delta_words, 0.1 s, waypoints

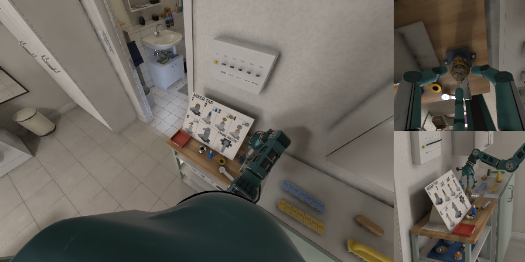R 320 705 378, 0 100 0, 19 0 -98, 55, tips 0 -36 152, 31 18 152, -31 18 152. Base. Camera 1712, 0 80 60, 100 0 0

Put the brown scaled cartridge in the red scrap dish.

R left 1 down 6 tipaway 1 tipright 1 open 1t500500500i500500500m500500500 B500500500
